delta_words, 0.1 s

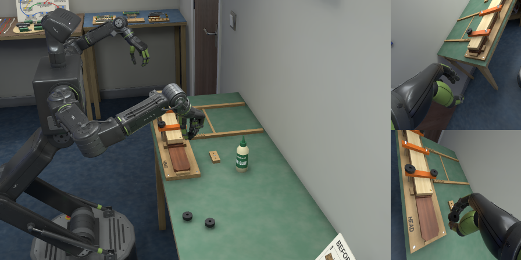R -24 759 1337, 1 100 -1, 55 0 83, 23, tips 16 29 124, 24 68 125, 7 67 125, -10 43 56, -22 41 51. L -296 764 2105, 0 100 1, -92 -1 40, 37, tips 15 -21 124, 23 -73 125, 6 -73 125, -10 -40 66, -22 -39 60. Base. Camera 916, 0 48 87, 100 0 0

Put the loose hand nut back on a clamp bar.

R left 21 away 62 ccw 7 close 15t501523492i498486496m499488496r500499500l500500500 L right 0 close 1t500500500i500500500m500500500r500500500l500500500 B500500500
